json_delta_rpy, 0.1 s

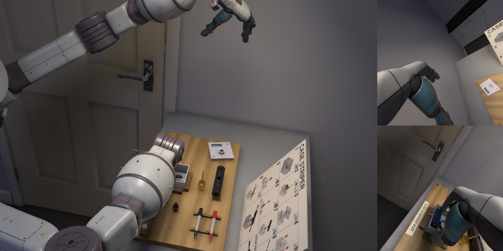R 733 -21 77, 2 5 -100, 37 93 5, 43, tips 21 15 153, 21 101 154, 9 54 93. L 939 195 477, -16 34 -93, -99 -4 16, 119, tips 21 14 152, 30 -130 154, 6 -130 154. Base. Camera 548 -1090 1157, 17 76 -63, 98 -17 6

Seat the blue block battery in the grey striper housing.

{}
